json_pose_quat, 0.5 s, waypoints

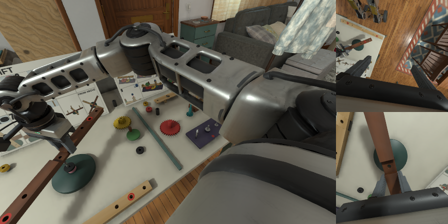R 496 -3 112, -1 0 -100, 84 54 -1, 31. L 340 406 547, 0 0 -100, 0 100 0, 110. Base. Head -45 44. Camera 98 -58 500, 51 -51 -69, -71 -71 0
{"right": {"position": [0.496, -0.003, 0.112], "rotation": [0.003, -0.477, -0.879, 0.002], "gripper": 0.031}, "left": {"position": [0.340, 0.406, 0.547], "rotation": [0.001, -0.001, 1.000, 0.000], "gripper": 0.110}, "base": [0.000, 0.000, 0.000], "head": [-0.784, 0.762]}

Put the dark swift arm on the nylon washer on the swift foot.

{"right": {"position": [0.495, -0.002, 0.108], "rotation": [0.004, -0.477, -0.879, 0.001], "gripper": 0.021}, "left": {"position": [0.340, 0.406, 0.546]}, "head": [-0.781, 0.762]}
